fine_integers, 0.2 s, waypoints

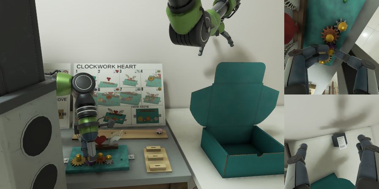R 730 -423 348, 56 -20 -81, 21 -91 37, 126, tips 0 -75 146, 12 74 147, -12 74 147. L 154 -53 34, 0 0 -100, -79 -61 0, 12, tips 0 16 129, 12 -14 130, -12 -13 130. Base. Camera -356 -356 463, 91 24 -33, 27 -96 3
72960,-42336,34828,26944,4395,7803,12610,0,-7485,14559,1151,7364,14673,-1152,7364,14673,15369,-5273,3410,-28200,13802,53,1231,0,1564,12936,1152,-1429,13043,-1152,-1325,13021,0,0,0

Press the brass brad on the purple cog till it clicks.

72990,-42250,34831,26938,4409,7773,12610,0,-7483,14560,1151,7360,14675,-1151,7360,14675,15452,-5124,4775,-28251,13726,52,1267,0,1614,12967,1151,-1450,13037,-1151,-1478,13019,5,4,2
